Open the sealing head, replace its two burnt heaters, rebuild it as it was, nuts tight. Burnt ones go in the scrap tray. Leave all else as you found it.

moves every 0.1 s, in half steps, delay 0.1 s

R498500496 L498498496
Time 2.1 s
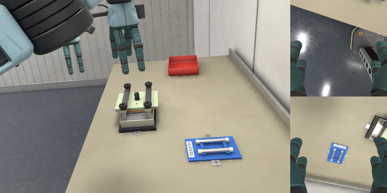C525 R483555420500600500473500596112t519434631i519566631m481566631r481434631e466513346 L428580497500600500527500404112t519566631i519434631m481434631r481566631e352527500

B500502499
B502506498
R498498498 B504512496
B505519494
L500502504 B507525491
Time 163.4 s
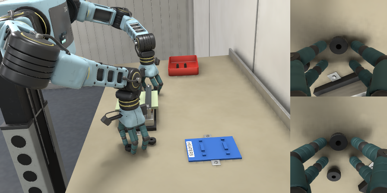C525 R478631440500600500451500587037t518474631i519527631m481527631r481474631e439540385 L491631536499600500584501446037t519527631i519473631m481474631r481527631e463562605

Rt500505500m500495500 Lt500495500i500505500r500495500
Rt500505500i500494500m500495500r500505500 Lt500495500i500505500m500506500r500495500
R498498500t500505500i500495500m500495500r500505500 Lt500495500i500505500r500495500
Rt500501500i500498500m500499500r500501500 Lt500496499i500506498m500506498r500494498
Rt500506498i500489496m500491497r500508497 Lt500491497i500515495m500514495r500486495
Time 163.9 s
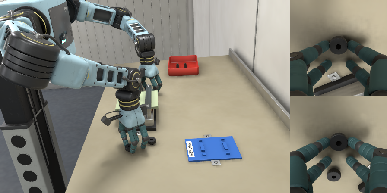C525 R478631440500600500451500587025t518480632i519521632m481519631r481481631e439540385 L491631536499600500584501446025t519520632i519479632m481482631r481519631e463562605

Rt500512495i500480492m500483493r500516494 Lt500486493i500524489m500521490r500479490
Rt500516493i500474488m500478490r500522490 Lt500485493i500524489m500519490r500481491
Ri500476489r500516492 Lt500483494i500526489m500514493r500486494
Rt500516494i500474488m500489495r500511495 Lm500511495
hold
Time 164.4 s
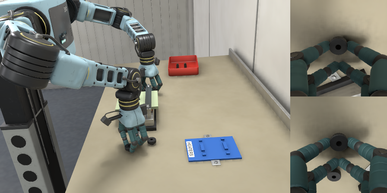C525 R478631440500600500451500587022t518482630i519520631m481506626r481494626e439540385 L491631536499600500584501446022t519518630i519480631m481495626r481506626e463562605

Rr500509496 Lt500484494
hold
Lt500485494i500524490m500509495r500491495
Lt500486495i500523491m500508496r500492496
Lt500487495i500522491r500493496
L498500502m500507497r500493497
R500500502 Li500522492
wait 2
R498498502 Lt500488496r500494497
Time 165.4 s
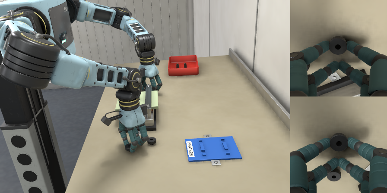C525 R478631440500600500451500587022t518482630i519520631m481505626r481494626e439540385 L491631536499600500584501446022t519518630i519480631m481494627r481506627e463562606

Li500521492m500506497
hold
R498496500 L498496502t500489497i500520493m500505498r500495498
R498494500 L498492502r500496498
R498482502 L498482500i500519493m500504498
R498466502 L498468500t500490497i500517494r500497499
R494446514500480500500 L498444498500496500500t500491497i500515495m500501499r500499499
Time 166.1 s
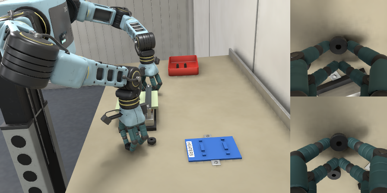C525 R478629441500600500451500587022t518482630i519520631m481505626r481494626e438540385 L491629536499600500584501446022t519519631i519480631m481494627r481507627e463561606

R487428532500448500500 L498418496500490500500t500492497i500513495m500499500r500501500e510466504
R480418553500414500500 L502404484500466500500t500493498i500512496
R474418567498390500500 L505404466500432500500
R472422575498376500500e543464525 L509416452500402500500t500489496i500517493m500504498r500496498
R470428575500372500500e545464529 L512428444500384500500t500488495i500520492m500507497r500494497
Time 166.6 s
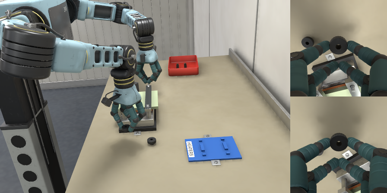C525 R475613450500600500412500548022t518482630i519520631m481505626r481494626e441535386 L492612532500600500596500474023t519519631i519480631m481493627r481508627e466556604

R470440573500370500500e547464531 L512446442500378500500r500494497
R468456569500370500500e547470533 L510466444500374500500t500487496i500521492m500507497r500493497
R466472567500370500500e551476540 L508482448500374500500t499485494i500524489m500510495r500490495
R468484563500370502500e551484542 L507492452500374500500t499484495i500526489m500511495r500489495
R470492559500372502500e549486541 L507496456500376500500
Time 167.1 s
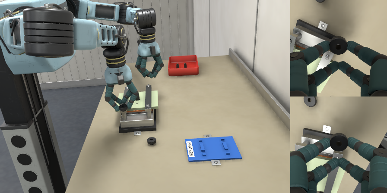C525 R469605463501600499405501470022t518482630i519520631m481505626r481494626e449529392 L495605522500600500588500548022t519519630i519480631m481495627r481506627e471556596

R472496553500374502500e543490537 L505498458498380500500
R477502545502390500500e535492535 L503504464498394500500t501485494i500524489m500509495r500491495
R481508535502414500500 L501510474500416498500t501487496i500521492m500506497r500493497
R487510524502442500500 L499510482500444498500t500489496i500518493m500504498r500496498
Lt500490497i500517494m500502499r500498499
